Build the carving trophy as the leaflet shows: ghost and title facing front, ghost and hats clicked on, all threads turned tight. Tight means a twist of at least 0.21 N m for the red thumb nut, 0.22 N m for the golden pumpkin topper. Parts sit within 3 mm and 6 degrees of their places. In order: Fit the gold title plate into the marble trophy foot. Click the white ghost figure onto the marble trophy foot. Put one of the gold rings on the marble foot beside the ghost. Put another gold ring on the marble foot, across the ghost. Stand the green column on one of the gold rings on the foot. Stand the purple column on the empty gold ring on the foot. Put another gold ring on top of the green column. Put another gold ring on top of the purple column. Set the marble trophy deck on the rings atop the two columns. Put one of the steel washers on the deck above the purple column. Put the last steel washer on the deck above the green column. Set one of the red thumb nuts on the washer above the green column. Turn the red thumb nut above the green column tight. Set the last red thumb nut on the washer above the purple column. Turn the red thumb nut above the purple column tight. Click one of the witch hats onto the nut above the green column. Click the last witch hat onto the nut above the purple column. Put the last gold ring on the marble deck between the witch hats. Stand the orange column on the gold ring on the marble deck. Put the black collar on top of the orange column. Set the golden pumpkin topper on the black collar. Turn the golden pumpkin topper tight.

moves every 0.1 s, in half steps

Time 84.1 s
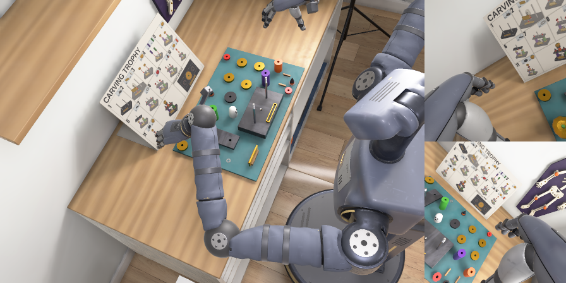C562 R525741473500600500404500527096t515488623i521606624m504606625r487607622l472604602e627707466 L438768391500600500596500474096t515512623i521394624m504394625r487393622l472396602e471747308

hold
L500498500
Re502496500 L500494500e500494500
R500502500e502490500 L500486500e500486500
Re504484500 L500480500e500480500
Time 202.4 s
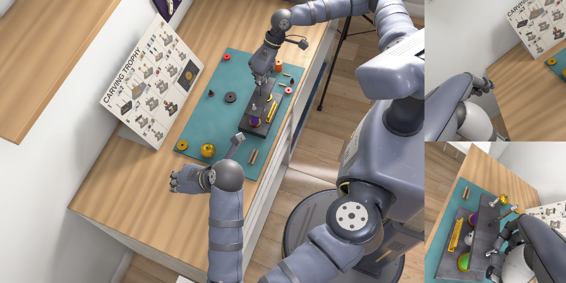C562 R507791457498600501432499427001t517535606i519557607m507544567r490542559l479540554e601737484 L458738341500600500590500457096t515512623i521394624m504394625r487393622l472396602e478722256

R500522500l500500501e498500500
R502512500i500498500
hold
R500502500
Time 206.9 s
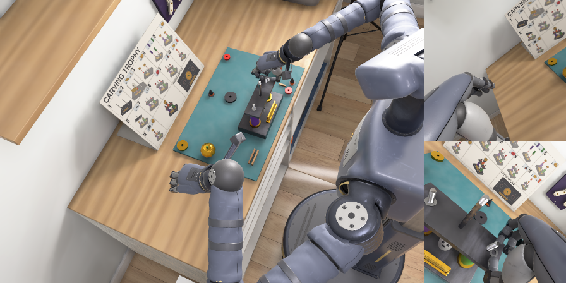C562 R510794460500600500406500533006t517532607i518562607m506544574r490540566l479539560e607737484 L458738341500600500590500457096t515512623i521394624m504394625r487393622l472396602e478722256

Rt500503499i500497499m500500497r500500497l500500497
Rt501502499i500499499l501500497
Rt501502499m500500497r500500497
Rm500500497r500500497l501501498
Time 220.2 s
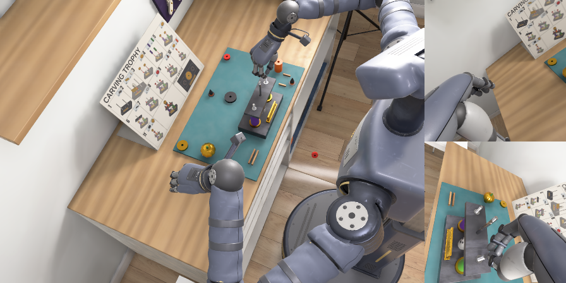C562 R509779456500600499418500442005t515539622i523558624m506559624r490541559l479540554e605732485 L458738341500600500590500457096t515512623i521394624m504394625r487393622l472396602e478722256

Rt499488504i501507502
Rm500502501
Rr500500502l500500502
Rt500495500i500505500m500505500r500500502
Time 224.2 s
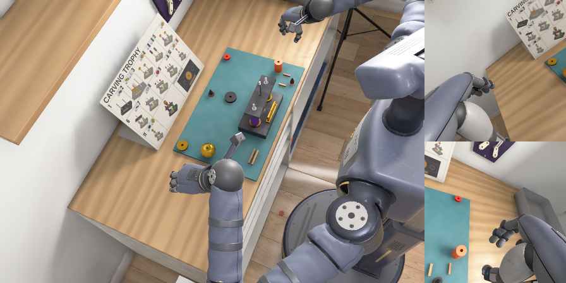C562 R533773490499600500440499580037t515521624i523573625m506573625r490541566l478539559e627709481 L458738341500600500590500457096t515512623i521394624m504394625r487393622l472396602e478722256

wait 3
R502502500
R502502498
hold
hold
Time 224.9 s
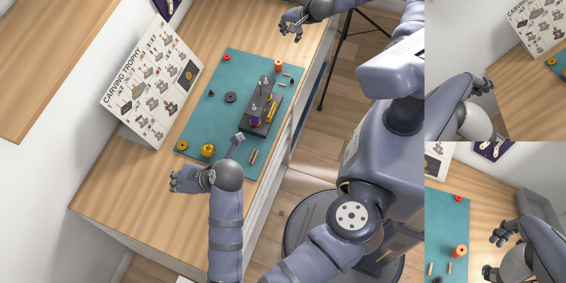C562 R533773490499600500440499580037t515521624i523573625m506573625r490541566l478539559e627708481 L458738341500600500590500457096t515512623i521394624m504394625r487393622l472396602e478722256

hold
R509498485489490491500
R521496465479478482500
R528492450474468476500
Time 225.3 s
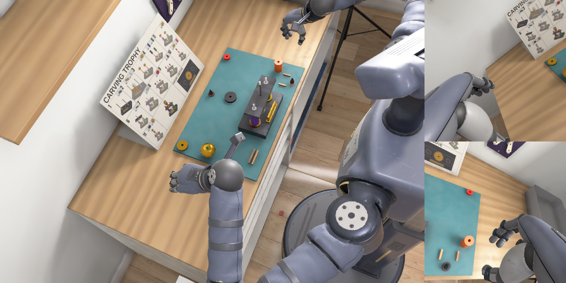C562 R536773485508599491432512573037t515521624i523573625m506573625r490541566l478539559e628707480 L458738341500600500590500457096t515512623i521394624m504394625r487393622l472396602e478722256

R533492440472462470500
R535492436473460466500
R535494434473460464500
R533494434475460462500
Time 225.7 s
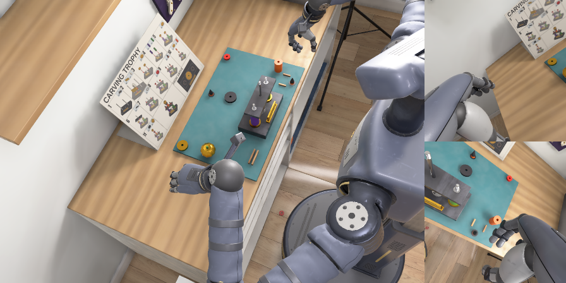C562 R545771471537590479422543545037t515521624i523573625m506573625r490541566l478539559e627709481 L458738341500600500590500457096t515512623i521394624m504394625r487393622l472396602e478722256

R531494438479462460500
R526496450485468465500
R517498465490474473500
R510498481495486484500
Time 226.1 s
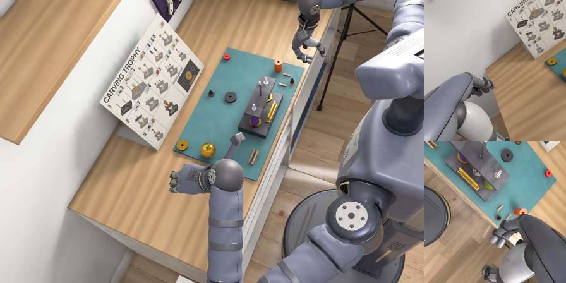C562 R550770461560577481426563523037t515521624i523573625m506573625r490541566l478539559e618719484 L458738341500600500590500457096t515512623i521394624m504394625r487393622l472396602e478722256

hold
hold
hold
R503502508494502500500 L512500521500504500500
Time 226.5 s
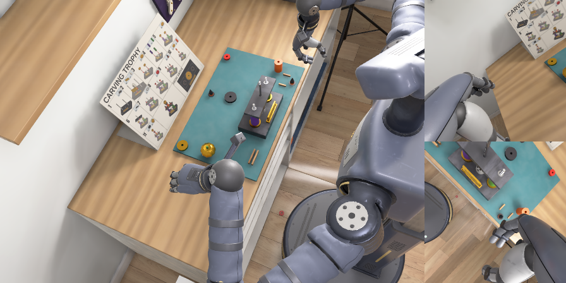C562 R551769461562576481427565523037t515521624i523573625m506573625r490541566l478539559e617720484 L458738341500600500590500457096t515512623i521394624m504394625r487393622l472396602e478722256

R507502519488504499500 L525500544500510500500
R510502525484506497500 L535500567500514500500
R512502527480508496500 L542498579500516500500
R510502527480508496500 L546500586500516500500e459496591
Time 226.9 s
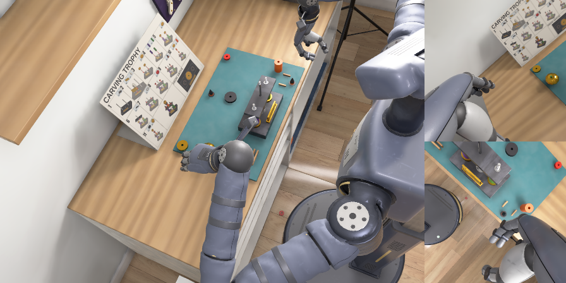C562 R553770465562572468429569518037t515521624i523573625m506573625r490541566l478539559e620717484 L466738356500600500585500448096t515512623i521394624m504394625r487393622l472396602e471723269

R510502527480508496500 L546500584500516500500e465478586
R512502525480506494500 L546500582500516500500e470480582
R512500523482506495500 L546500582500516500500e476472582
R510500523486506497500 L546500584500516500500e481468585
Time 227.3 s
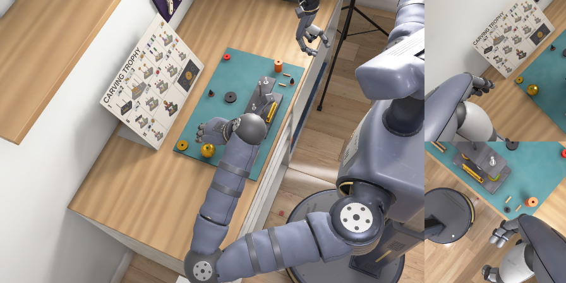C562 R555770470563564456433573511037t515521624i523573625m506573625r490541566l478539559e621717483 L476738374500600499579500438096t515512623i521394624m504394625r487393622l472396602e464719287

R508500521488506497500 L546498584502516500500e487476585
L548500584502516500500e493490592
R502500502 L546500584502516500500e497496590
L542500577500516500500e503496587
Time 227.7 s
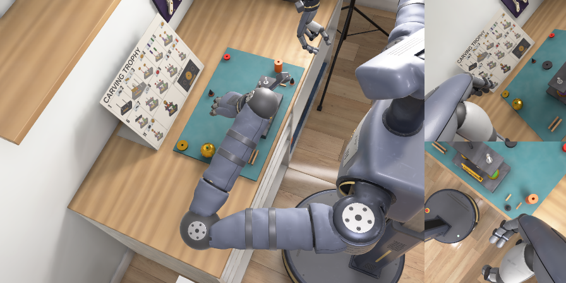C562 R556770472562562452434574509037t515521624i523573625m506573625r490541566l478539559e621716483 L486738392500600500571500429096t515512623i521394624m504394625r487393622l472396602e462715307

L541500571500516498500e506496575
L534498559502514498500e508494557
L525500544502510500500
L512498523
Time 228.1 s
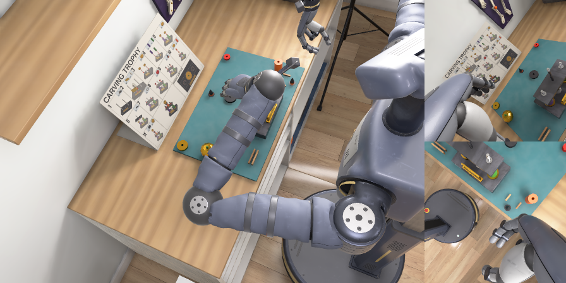C562 R556770472562562452434574509037t515521624i523573625m506573625r490541566l478539559e621716483 L492738404500600500564500423096t515512623i521394624m504394625r487393622l472396602e464714320

L504500506500502500500
L500500498
hold
hold
hold
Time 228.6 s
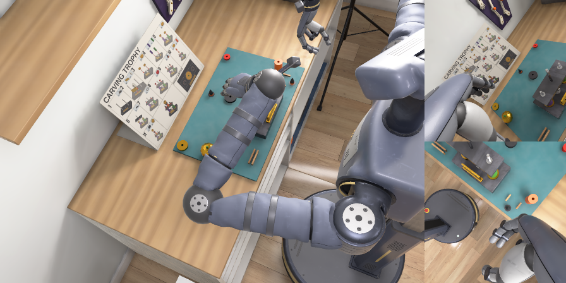C562 R556770472562562452434574510037t515521624i523573625m506573625r490541566l478539559e621716483 L492738404500600500564500423096t515512623i521394624m504394625r487393622l472396602e464714321

B497500500
B487500500
B473500500
B460500500
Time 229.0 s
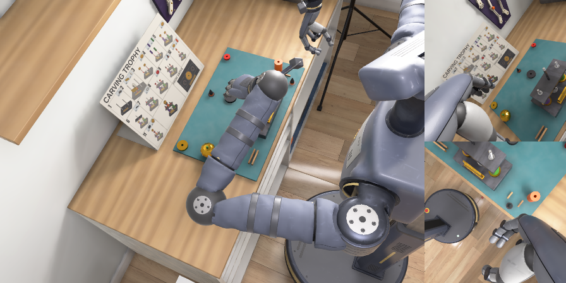C562 R560770471563561452434575509037t515521624i523573625m506573625r490541566l478539559e626716481 L496739402501600499564499423096t515512623i521394624m504394625r487393622l472396602e469714319

B449500500
B442500500
B438500500
B438500500
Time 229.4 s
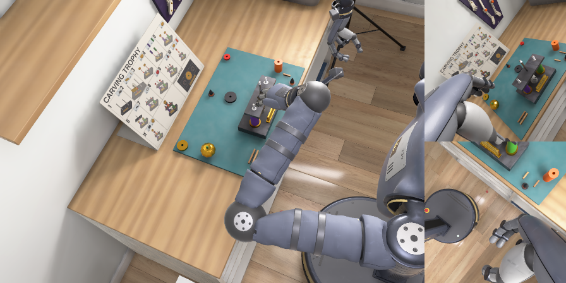C562 R583770460562562452434574510037t515521624i523573625m506573625r490541566l478539559e648716471 L519738391500600500564500423096t515512623i521394624m504394625r487393622l472396602e490714308

B442500500
B449500500
B459500500
B472500500
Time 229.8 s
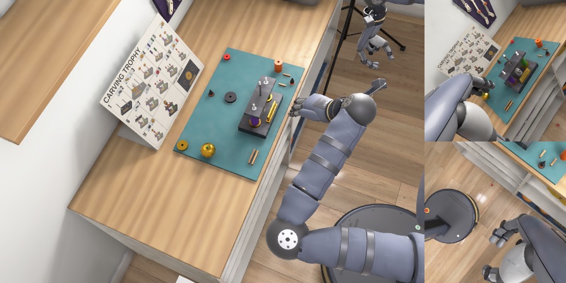C562 R604769450562562452433574510037t515521624i523573625m506573625r490541566l478539559e668716461 L540738381500600500564500423096t515512623i521394624m504394625r487393622l472396602e510714299

B486500500
hold
hold
hold
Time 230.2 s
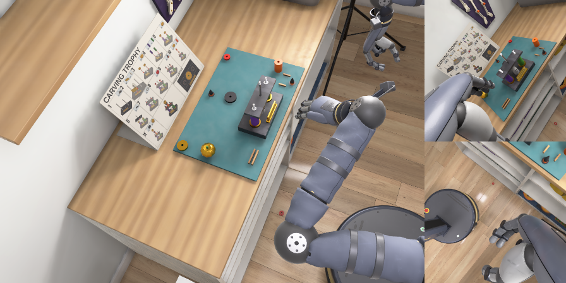C562 R606770449562562452434574510037t515521624i523573625m506573625r490541566l478539559e671716460 L542738380500600500564500423096t515512623i521394624m504394625r487393622l472396602e514714297

hold
hold
hold
hold
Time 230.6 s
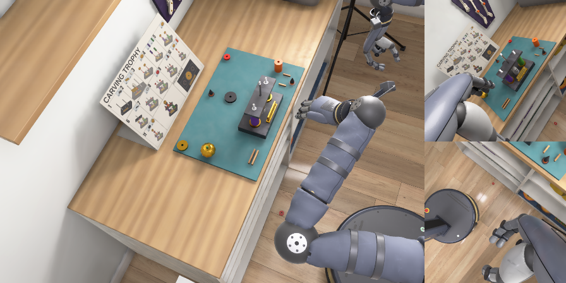C562 R606770449562562452433574510037t515521624i523573625m506573625r490541566l478539559e671716460 L542738380500600500564500423096t515512623i521394624m504394625r487393622l472396602e514714298

hold
hold
hold
R502502498 L502502498
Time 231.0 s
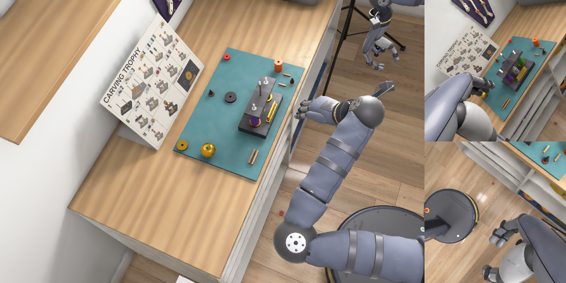C562 R606770449562562452434574510037t515521624i523573625m506573625r490541566l478539559e671716460 L542738380500600500564500423096t515512623i521394624m504394625r487393622l472396602e514714297

R500506500e500508500 L500506500e500508500
R498514500e500516500 L498514500e500514500
R498520500e500522500 L500520500e500520500
R500526500e500526500 L500526500e500526500
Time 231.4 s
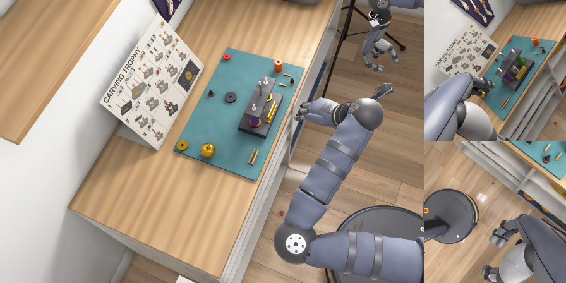C562 R606773449562562452434574510037t515521624i523573625m506573625r490541566l478539559e671719460 L542741380500600500564500423096t515512623i521394624m504394625r487393622l472396602e514717297

R502534500e500534500 L500534500e500534500
R502540500e500540500 L500540500e500540500
R500544500e500542500 L500544500e500544500
R498548500e500542500 L500548500e500546498
